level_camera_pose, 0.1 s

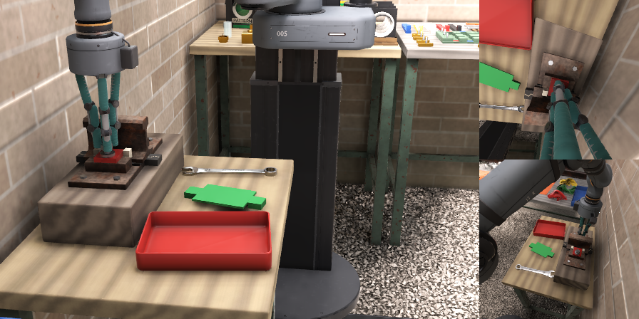R -255 374 1032, 0 100 1, -65 1 -76, 18. Base. Camera 521, 0 37 93, 100 1 0
R436594508500600501435501424018 B500500500

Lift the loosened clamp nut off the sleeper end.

R436594508500600501478501402012
